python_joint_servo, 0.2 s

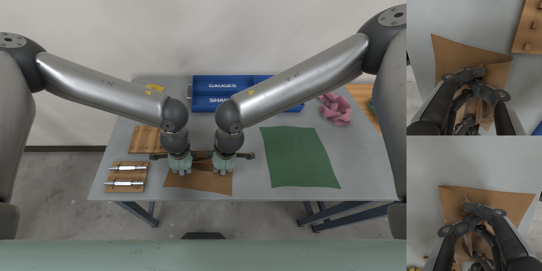R joints 103 15 -123 122 -60 -12 11, 414 -67 27, 14 0 -99, -99 -1 -14, 0, tips 0 4 139, 23 -10 140, 0 16 149, -23 -6 142. L joints 96 20 -115 121 -69 -14 9, 412 73 27, 14 0 -99, 99 1 14, 0, tips 0 -5 139, 23 9 139, 0 -16 149, -23 5 141. Torso joints 768. Base. Head 0 54. Camera 128 0 624, 58 0 -81, 0 -100 0
right.servo_j([1.804, 0.266, -2.145, 2.122, -1.049, -0.203, 0.195])
right.gripper.move(0.000)
right.move_thumb(0.000, 0.004, 0.139)
right.move_index(0.023, -0.010, 0.140)
right.move_middle(0.000, 0.016, 0.149)
right.move_ring(-0.023, -0.006, 0.142)
left.servo_j([1.681, 0.351, -2.005, 2.119, -1.199, -0.250, 0.163])
left.gripper.move(0.000)
left.move_thumb(0.000, -0.005, 0.139)
left.move_index(0.023, 0.009, 0.139)
left.move_middle(0.000, -0.016, 0.149)
left.move_ring(-0.023, 0.005, 0.141)
torso.move(0.768)
base.move(0.000, 0.000, 0.000)
head.move(-0.001, 0.949)

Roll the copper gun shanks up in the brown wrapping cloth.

right.servo_j([1.803, 0.267, -2.145, 2.122, -1.049, -0.204, 0.195])
right.move_thumb(0.000, -0.004, 0.142)
right.move_index(0.023, 0.006, 0.145)
right.move_middle(0.000, 0.005, 0.145)
right.move_ring(-0.023, 0.005, 0.145)
left.move_thumb(0.000, 0.003, 0.142)
left.move_index(0.023, -0.005, 0.145)
left.move_middle(0.000, -0.005, 0.145)
left.move_ring(-0.023, -0.005, 0.145)
head.move(-0.003, 0.949)
